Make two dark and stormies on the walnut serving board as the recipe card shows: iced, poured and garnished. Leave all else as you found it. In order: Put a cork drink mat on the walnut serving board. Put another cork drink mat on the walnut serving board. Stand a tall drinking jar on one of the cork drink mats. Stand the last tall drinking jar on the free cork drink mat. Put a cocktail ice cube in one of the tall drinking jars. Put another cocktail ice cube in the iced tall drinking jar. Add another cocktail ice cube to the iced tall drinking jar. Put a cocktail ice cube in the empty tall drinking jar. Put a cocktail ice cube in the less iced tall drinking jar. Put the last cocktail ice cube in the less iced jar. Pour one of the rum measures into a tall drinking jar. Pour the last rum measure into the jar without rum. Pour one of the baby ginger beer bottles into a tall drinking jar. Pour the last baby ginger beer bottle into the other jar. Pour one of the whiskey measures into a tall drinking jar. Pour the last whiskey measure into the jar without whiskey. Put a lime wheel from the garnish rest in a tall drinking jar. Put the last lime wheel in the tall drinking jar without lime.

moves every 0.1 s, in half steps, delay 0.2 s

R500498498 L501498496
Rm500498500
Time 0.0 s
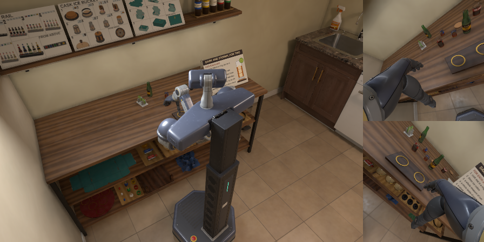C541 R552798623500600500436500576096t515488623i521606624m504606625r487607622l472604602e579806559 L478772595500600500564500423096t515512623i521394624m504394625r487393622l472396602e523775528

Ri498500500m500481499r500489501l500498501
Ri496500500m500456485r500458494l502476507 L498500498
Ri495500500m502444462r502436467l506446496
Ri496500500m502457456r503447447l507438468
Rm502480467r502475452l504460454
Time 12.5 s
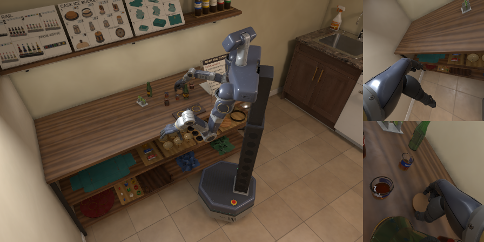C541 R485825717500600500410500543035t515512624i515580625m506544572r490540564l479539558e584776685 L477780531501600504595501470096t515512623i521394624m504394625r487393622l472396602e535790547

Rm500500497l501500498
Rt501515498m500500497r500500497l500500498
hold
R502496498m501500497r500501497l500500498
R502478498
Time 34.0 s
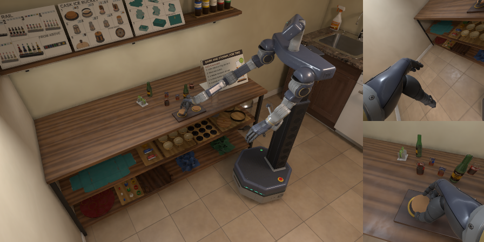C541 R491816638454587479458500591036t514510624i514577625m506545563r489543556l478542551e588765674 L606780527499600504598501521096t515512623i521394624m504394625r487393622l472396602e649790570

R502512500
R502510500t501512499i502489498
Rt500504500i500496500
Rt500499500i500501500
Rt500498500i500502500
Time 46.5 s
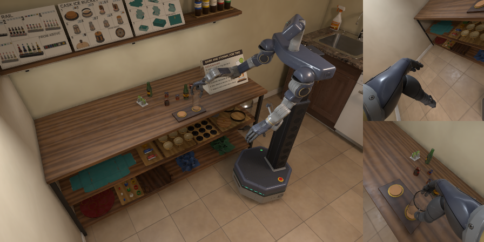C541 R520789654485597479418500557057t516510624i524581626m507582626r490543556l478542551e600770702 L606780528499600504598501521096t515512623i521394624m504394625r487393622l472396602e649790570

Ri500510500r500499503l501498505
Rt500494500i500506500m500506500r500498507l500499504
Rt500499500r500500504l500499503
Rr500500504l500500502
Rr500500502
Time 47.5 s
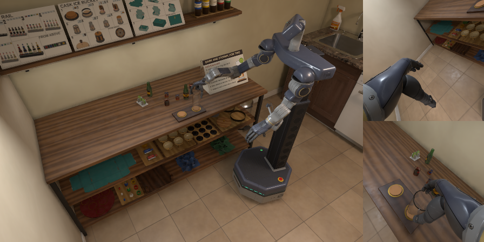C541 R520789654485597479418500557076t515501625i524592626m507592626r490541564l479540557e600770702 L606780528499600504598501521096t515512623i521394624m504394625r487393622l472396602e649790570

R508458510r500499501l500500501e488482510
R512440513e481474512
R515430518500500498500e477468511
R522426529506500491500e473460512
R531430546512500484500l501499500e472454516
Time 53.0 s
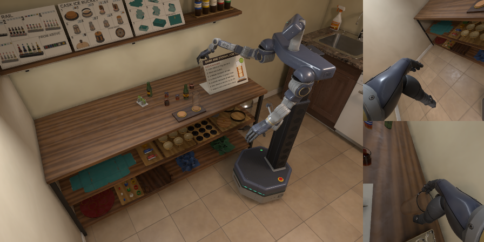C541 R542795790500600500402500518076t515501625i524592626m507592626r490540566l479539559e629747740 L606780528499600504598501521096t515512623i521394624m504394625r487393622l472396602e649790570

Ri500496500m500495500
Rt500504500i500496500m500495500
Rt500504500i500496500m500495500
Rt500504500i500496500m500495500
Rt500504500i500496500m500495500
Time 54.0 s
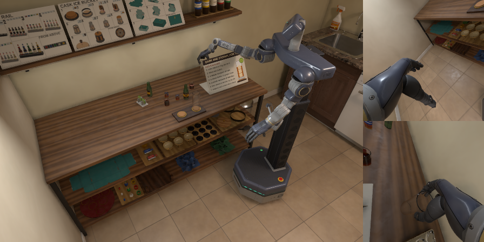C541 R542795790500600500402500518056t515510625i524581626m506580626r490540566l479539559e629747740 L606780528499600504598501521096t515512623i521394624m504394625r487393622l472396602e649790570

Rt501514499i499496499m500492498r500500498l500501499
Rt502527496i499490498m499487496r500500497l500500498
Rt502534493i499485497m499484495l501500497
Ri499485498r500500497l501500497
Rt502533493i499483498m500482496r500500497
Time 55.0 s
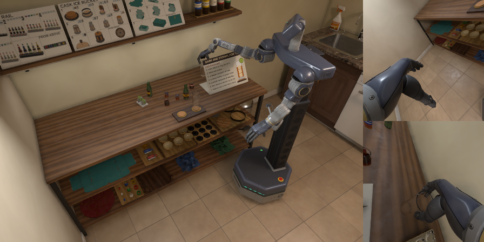C541 R542795790500600500402500518052t515511625i524579626m506578626r491540560l479539554e629747740 L606780528499600504598501521096t515512623i521394624m504394625r487393622l472396602e649790570

R495434485500496500500
R486424472502490498500t501533493r500501498l500501498
R469424452502486498500
R459432434502486498500
R456442423504486499500r500502499l500501499e481476502
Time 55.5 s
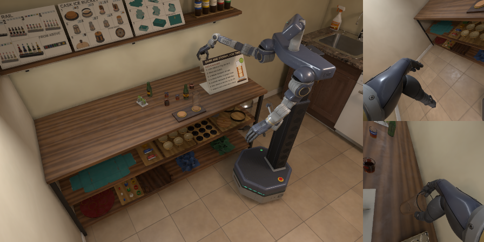C541 R539781786500600501401500513052t515511625i524578626m506578626r490540557l478541552e630742742 L606780528499600504598501521096t515512623i521394624m504394625r487393622l472396602e649790570

R457450417505488497500
R460454413505488497500
R460456411505486497500
R462460410505486497500
R463462408505486497500e469478491
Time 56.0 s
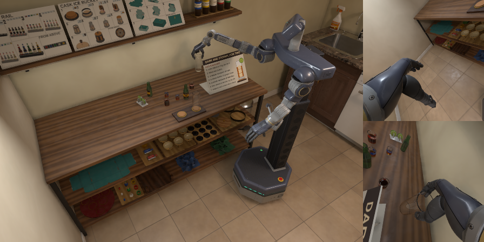C541 R527768764502600506400502501052t515511625i524578626m506578626r490542556l478542551e624736742 L606780528499600504598501521096t515512623i521394624m504394625r487393622l472396602e649790570

R468466405505486497500e465476490
R470468403505486497500e462478488
R472472402503486497500e459484483
R473474400503486497500e457482480
R475476400502486498500e458484478
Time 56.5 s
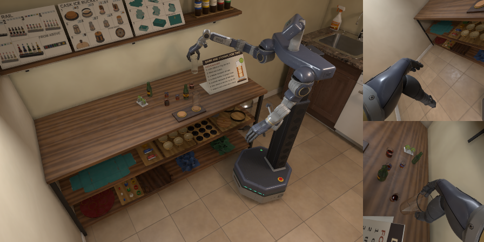C541 R517759739505599511401506488052t515511625i524578626m506578626r490542556l478542551e615731740 L606780528499600504598501521096t515512623i521394624m504394625r487393622l472396602e649790570

R477480399502484498500e454482476
R477482399500484498500
R480486397500484498500
R481488398500484498500
R483492398498484498500
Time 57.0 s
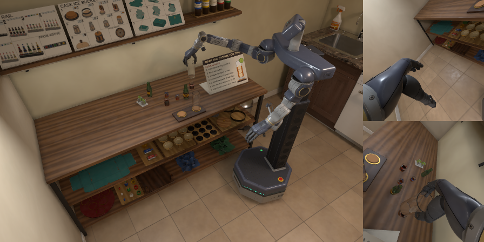C541 R509754712505599513404509474052t515511625i524578626m506578626r490542556l478542551e603726734 L606780528499600504598501521096t515512623i521394624m504394625r487393622l472396602e649790570

R483496398496484499500e457490462
R483500398496484499500
R483504398496484501500
R481508400494484501500
R481514402494482501500t503533493r499501500
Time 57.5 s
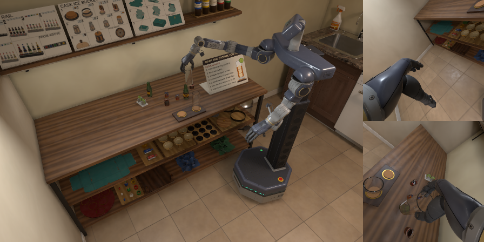C541 R504754684505599512409510459052t515511625i524578626m506578626r490542556l478542551e592725724 L606780528499600504598501521096t515512623i521394624m504394625r487393622l472396602e649790570

R481518402493482503500e464510447
R480524404491482502500e468506448
R480530405491482502500
R477538411493482505500
R476548415493484505500
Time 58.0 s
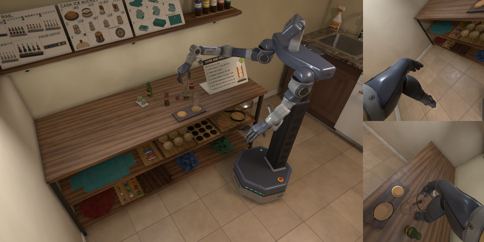C541 R497760657503600506417506444052t515511625i524578626m506578626r489543556l478542551e582727710 L606780528499600504598501521096t515512623i521394624m504394625r487393622l472396602e649790570

R477558427493484503500
R482566443495484503500
R489560465495486503500
R496546483498490502500
R501524496
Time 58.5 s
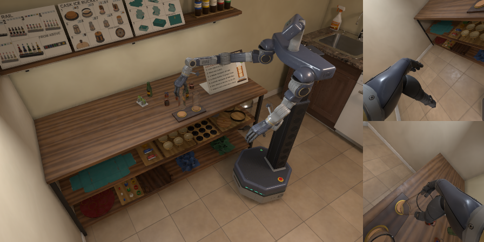C541 R490776637500600501427501431052t515511625i524578626m506578626r489543556l478542551e576734694 L606780527499600504598501521096t515512623i521394624m504394625r487393622l472396602e649790570

hold
hold
hold
hold
hold
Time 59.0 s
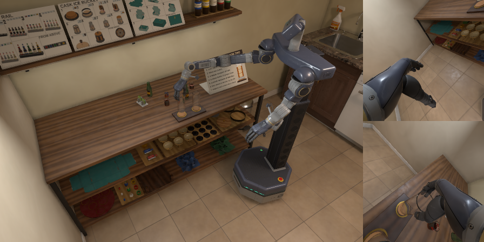C541 R490781636500600500429500429052t515511625i524578626m506578626r489543556l478542551e576737691 L606780528499600504598501521096t515512623i521394624m504394625r487393622l472396602e649790570

hold
hold
hold
R504506499
R506518499
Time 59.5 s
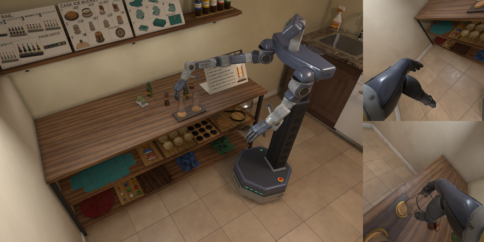C541 R490781636500600500429500429052t515511625i524578626m506578626r489543556l478542551e576737691 L606780528499600504598501521096t515512623i521394624m504394625r487393622l472396602e649790570

R504526499
R502526498
R504520499e499504496
R504514501t501526496i499488498m500487497
Rt500509499i500496499m500495499
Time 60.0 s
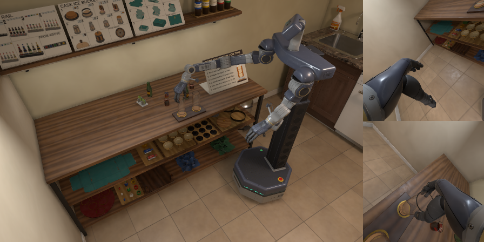C541 R490787636500600500429500429052t515511625i524578626m506578626r489543556l478542551e576740690 L606780528499600504598501521096t515512623i521394624m504394625r487393622l472396602e649790570

Rt500499500i500501500m500501500
Rt500498500i500502500m500502500
Rt500497500i500503500m500503500
Rt500497500i500504500m500504500
Rt500491500i500511500m500512500r500498503l500498504
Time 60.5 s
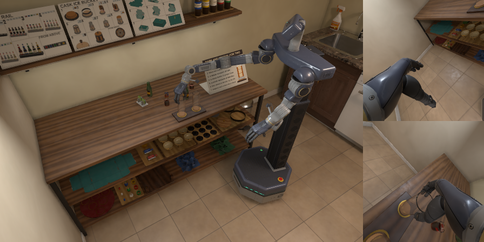C541 R490789636500600500429500429057t515508625i524580626m506580626r489543556l478542551e577740690 L606780528499600504598501521096t515512623i521394624m504394625r487393622l472396602e649790570

Rt500493500i500511500r501497504l500499503
Rr500499505l501498506
Rt500499500r500500503l501500502
Rr500500502l501498503
Rt500501500r500500502l501499503
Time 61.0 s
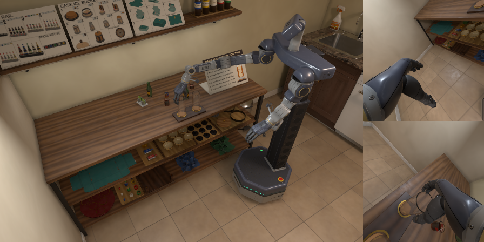C541 R490788636500600500429500429077t515501625i524592625m506592626r490541561l478540555e577740690 L606780528499600504598501521096t515512623i521394624m504394625r487393622l472396602e649790570

Rr500500502
Rr500500502
Rr500500502l500500501
R504496501r500500502l500500501
R504484501
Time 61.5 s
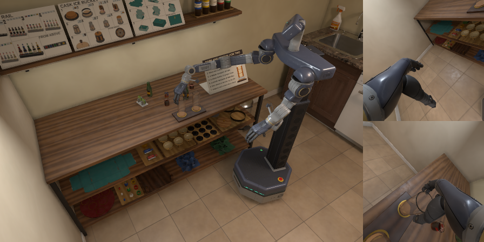C541 R490788636500600500429500429076t515501625i524593625m506592626r490541564l479539558e577740690 L606780528499600504598501521096t515512623i521394624m504394625r487393622l472396602e649790570

R502470500
R502452498
R504442499r500499501
R504444501
R504456501
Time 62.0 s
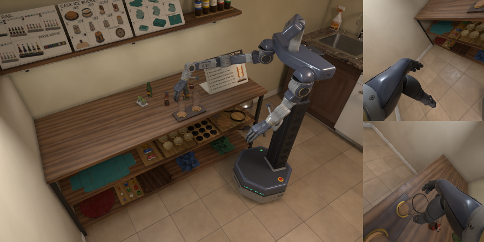C541 R490781636500600500429500429076t515501625i524593625m506592626r490541565l479539559e576738691 L606780528499600504598501521096t515512623i521394624m504394625r487393622l472396602e649790570

R502474498
hold
hold
hold
R504498501i499500500m500499499
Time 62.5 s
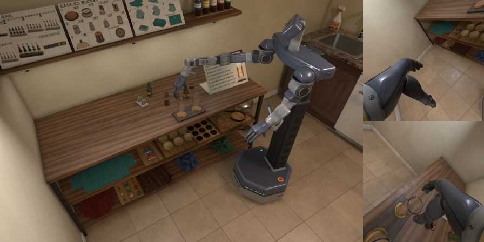C541 R490774636500600500429500429076t515501625i524593625m506592626r490540566l479539559e575734691 L606780528499600504598501521096t515512623i521394624m504394625r487393622l472396602e649790570

Rt500497500i497504500m499485496
Rt500492500i494509500m498464482
Rt500488499i494511499m499457463
Rt500490498i494508498m501467454
hold
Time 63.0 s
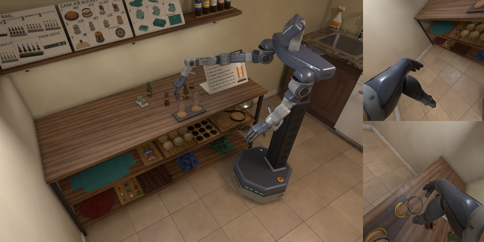C541 R490774636500600500429500429072t515496625i520600626m504567616r490540566l479539559e575734691 L606780528499600504598501521096t515512623i521394624m504394625r487393622l472396602e649790570

Rt500497499
hold
Rm500500499
hold
R507496508502502500500t500514502i499492501
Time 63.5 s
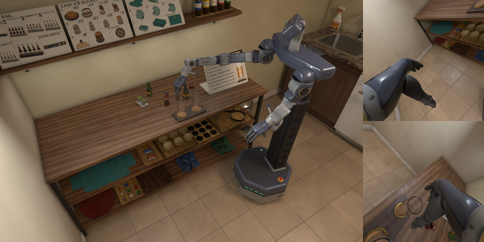C541 R490774636500600500429500429071t515487623i515603625m506543575r490540566l479539559e575734691 L606780528499600504598501521096t515512623i521394624m504394625r487393622l472396602e649790570

R510492521502510502500t500517502i499488501
R519484543503516503500t500516501i500489500e514496548
R532476570504518501500t500511500e524494569
R540470589504518501500t500511500i500494499e532496577
R543470593504518501500t500513500i500489500
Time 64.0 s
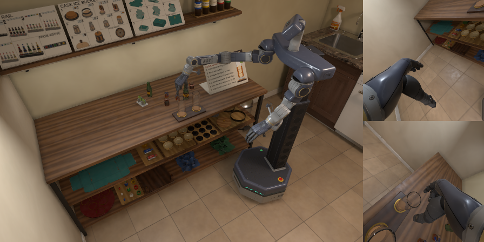C541 R493771643499600502424500435047t515504625i515590626m506544575r490540566l479539559e577734697 L606781527499600504598501521096t515512623i521394624m504394625r487393622l472396602e649790570

R543472593504516501500t500512500i500488500
R543474593504514501500i500488500
R543474593504514501500t500501500i500497500m500500499e548494562
R545474594504514501500t501511498i501487498m500500497r500501498l500501498
R546476596504514499500t500500499i500497500m501500500r500501500l500501500
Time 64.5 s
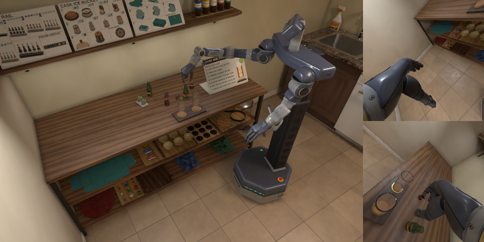C541 R504764669497600506415501448025t515519625i515576625m506544575r490540566l479539559e589734718 L606780528499600504598501521096t515512623i521394624m504394625r487393622l472396602e649790570

R547478594504514501500t501512498i501486498m500500499r500500498l500500499
R547480594504514501500t499496501i499503501m500500502r500500501l500500501
R547480594504512501500e557496541
R547482592504512501500r500500501e559490540
R549484593506512501500
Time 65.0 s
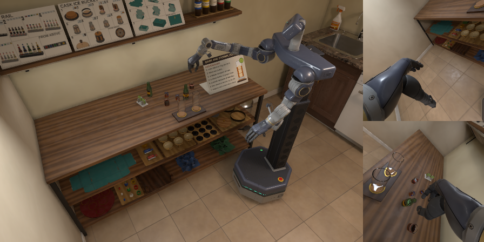C541 R516758695497600510408501460015t515525624i515568625m506543574r490540565l478539559e604734733 L606780528499600504598501521096t515512623i521394624m504394625r487393622l472396602e649790570

R549486595504512501500t500499500i500501500
R549488595504514501500
R549490593504514501500
R549490593504512501500e558502517
R549492593504512501500e556500514
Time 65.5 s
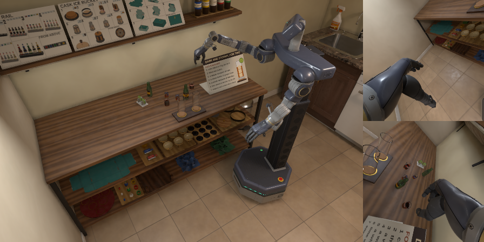C541 R529755722497599514404501472022t515521625i515573626m506543575r490540566l478539559e621734742 L606780528499600504598501521096t515512623i521394624m504394625r487393622l472396602e649790570

R549494595504512501500e553500512
R549498595503512503500e552508507
R549500595503512503500e548508504
R551504593504510501500e544504504
R551504593504510501500e541506501
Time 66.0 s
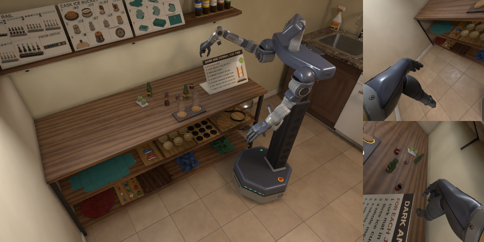C541 R542754748497598517401500483022t515521625i515573626m506543575r490540566l478539559e637736745 L606780528499600504598501521096t515512623i521394624m504394625r487393622l472396602e649790570

R549506595505512503500
R549508595505512503500e518524494
R549512593504510501500e501540488
R547516592504510501500e485544486
R545520592504510501500e479538485
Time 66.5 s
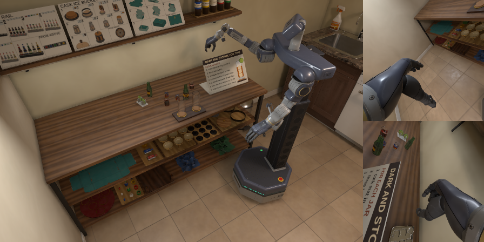C541 R555756775497598521400498493022t515521625i515573626m506543575r490540566l478539559e647739745 L606780528499600504598501521096t515512623i521394624m504394625r487393622l472396602e649790570

R545524592504510501500e478528487
R546528590504510501500e489510495
R544534589503510503500
R540538587503510503500
R535548581506510501500
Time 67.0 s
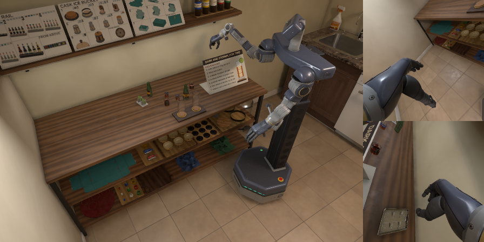C541 R567763800498597523400497502022t515521625i515573626m506543575r490540566l478539559e642747742 L606780528499600504598501521096t515512623i521394624m504394625r487393622l472396602e649790570

R527550565506510501500
R517548543504508501500
R507532522
R503514507502502500500
hold
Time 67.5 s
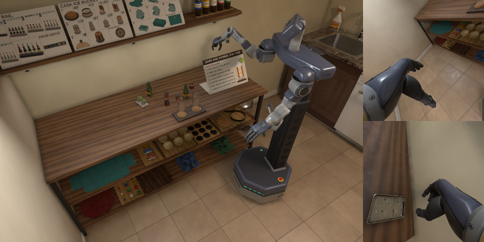C541 R574776818499597525401496510022t515521625i515573626m506543575r490540566l478539559e641746742 L606780528499600504598501521096t515512623i521394624m504394625r487393622l472396602e649790570

hold
hold
B498500501
B493498505
B485495510
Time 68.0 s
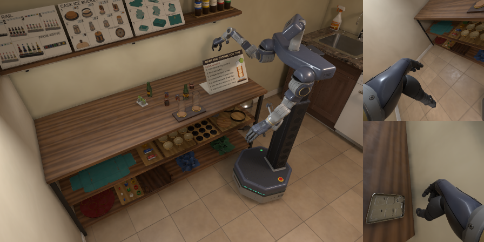C541 R574777818499597526401496511022t515521625i515573626m506543575r490540566l478539559e640746742 L606780528499600504598501521096t515512623i521394624m504394625r487393622l472396602e649790570

B476493515
B468491520
B461489525
B454487530
B449485534
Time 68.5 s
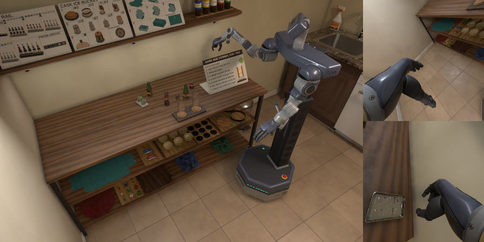C541 R574777819497597526400496505022t515521625i515573626m506543575r490540566l478539559e644746746 L622780530498600504596501526096t515512623i521394624m504394625r487393622l472396602e660790574

B444483537
B440482539
B437481541
B435480542
B433479543
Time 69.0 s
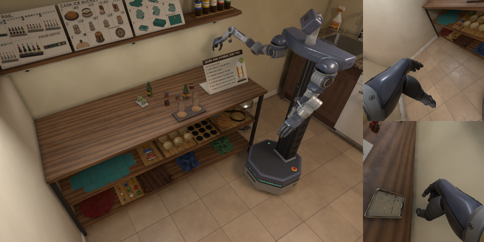C541 R575777820494596526400496492022t515521625i515573626m506543575r490540566l478539559e654746756 L662780540498600504592501539096t515512623i521394624m504394625r487393622l472396602e692790588

B433479544
B434480543
B436481542
B439482540
B443483537
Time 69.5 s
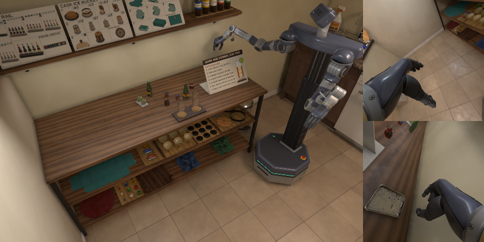C541 R577777822490597524403496476022t515521625i515573626m506543575r490540566l478539559e664746772 L708780560497600503584501554096t515512623i521394624m504394625r487393622l472396602e730790612

B448484534
B453486531
B459488526
B467490522
B474493517
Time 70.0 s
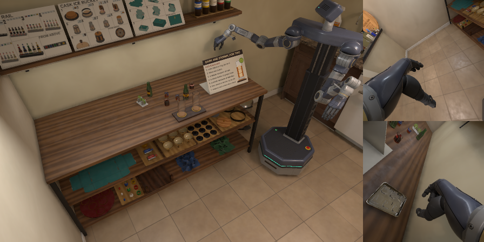C541 R577777823487597522407496463022t515521625i515573626m506543575r490540566l478539559e671746785 L742780581497600502576501565096t515512623i521394624m504394625r487393622l472396602e758790637

B482495512
B490497506
hold
hold
hold
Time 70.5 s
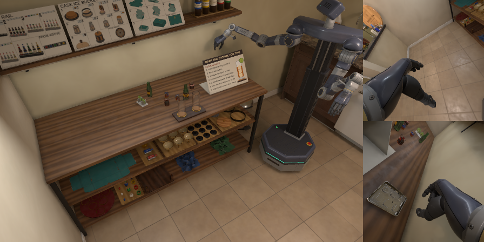C541 R578777824485597522409496459022t515521625i515573626m506543575r490540566l478539559e673746792 L754780590497600502573501568096t515512623i521394624m504394625r487393622l472396602e768790648

hold
hold
hold
hold
hold
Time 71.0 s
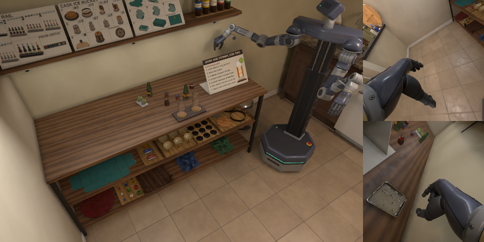C541 R577777823486597522409496459022t515521625i515573626m506543575r490540566l478539559e673746792 L753780590497600502573501568096t515512623i521394624m504394625r487393622l472396602e768790648

hold
R504500499 L502502500
R504510501e500512500 L504512501e500512500
R504524501e498526500 L504524501e498526498
R502536500e498538500 L504538501e500538500
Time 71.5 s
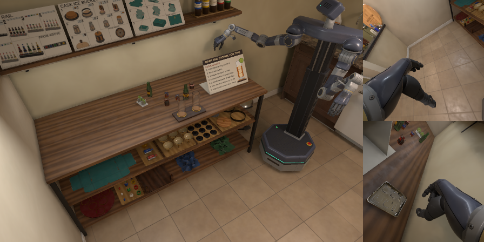C541 R577778823486596522409496459022t515521625i515573626m506543575r490540566l478539559e673746792 L753781590497600502573501568096t515512623i521394624m504394625r487393622l472396602e768790648

R502546498e498544498 L502548498e507544508
R502550498e500544498 L502552498e510546512
R504542501e500542500 L504546501e507542508
R504538501e500540500 L504540501e502540502
R504536501e498540500 L502538500e500540500
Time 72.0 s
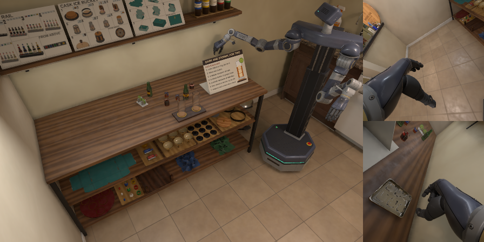C541 R577790823486597522409496458022t515521625i515573626m506543575r490540566l478539559e673756791 L753793590497600503573500568096t515512623i521394624m504394625r487393622l472396602e770800650

R502536500e498538500 L502538500e498540500
R502536500e500538500 L502538500e497540497
R502538498e500540500 L502538500e498540498
R504538501e500540500 L504540499e500540500
R504536501e500540500 L504538499e498540500
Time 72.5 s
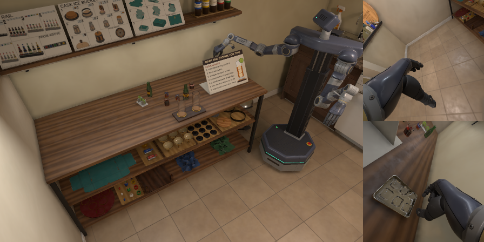C541 R577801823486596522409496459022t515521625i515573626m506543575r490540566l478539559e673767791 L753804590497600503573501568096t515512623i521394624m504394625r487393622l472396602e770811650

R504532501e500538500 L502536500e495538495
R502524498e498534502 L502526500e488536487
R502512498 L502514500e490520490
hold
hold
